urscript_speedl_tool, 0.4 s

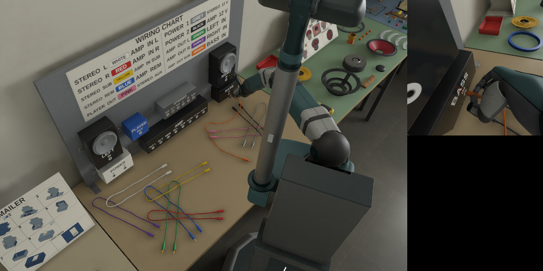R 145 1281 1339, -67 72 18, 63 43 64, 0, tips 17 36 106, 18 57 109, 6 45 63. Base. Camera 1326, 0 77 64, 100 0 0

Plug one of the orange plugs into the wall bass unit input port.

speedl(in_tool([0.012, 0.002, 0.013, 0.01, 0.01, 0.00]), a=5)
rq_move(255)
set_thumb([0.000, 0.000, 0.000])
set_index([0.000, 0.000, 0.000])
set_middle([0.000, 0.000, -0.003])
set_base([0.000, 0.000, 0.000])
